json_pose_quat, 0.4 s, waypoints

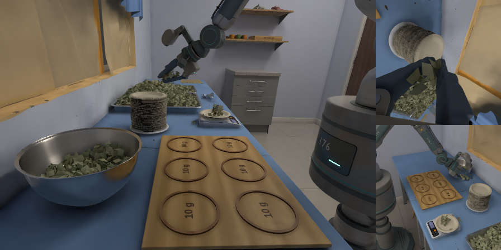R 672 -330 241, 72 -37 -59, 53 -27 81, 9. Base. Camera 617 531 342, -6 -94 -33, -100 5 3
{"arm": {"position": [0.672, -0.330, 0.241], "rotation": [0.384, 0.762, 0.465, 0.236], "gripper": 0.009}, "base": [0.000, 0.000, 0.000]}

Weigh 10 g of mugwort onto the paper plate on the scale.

{"arm": {"position": [0.593, -0.406, 0.235], "rotation": [0.402, 0.794, 0.407, 0.206], "gripper": 0.010}}
